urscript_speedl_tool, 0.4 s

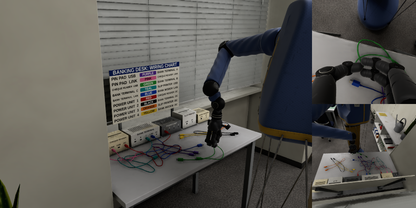R 333 671 1333, -4 100 3, -65 0 -76, 0, tips 0 -14 158, 15 2 159, -15 1 159. Camera 721, -1 29 96, 100 2 0

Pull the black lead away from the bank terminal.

speedl(in_tool([0.018, -0.063, 0.056, 0.00, 0.00, 0.00]), a=5)
rq_move(255)
set_thumb([0.000, 0.000, 0.000])
set_index([0.000, 0.000, 0.000])
set_middle([0.000, 0.000, 0.000])
